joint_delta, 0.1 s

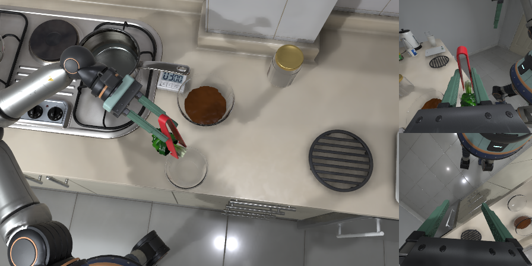R joints 148 29 -106 95 -39 101 -116, 330 -116 285, 0 0 -100, 0 100 0, 80. L joints 109 89 -86 105 -29 68 -53, 398 266 259, 30 -88 -36, -95 -32 1, 25. Torso joints 297. Camera 305 39 976, 19 24 -95, 79 -62 0

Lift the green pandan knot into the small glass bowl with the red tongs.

L453491476557532417446491
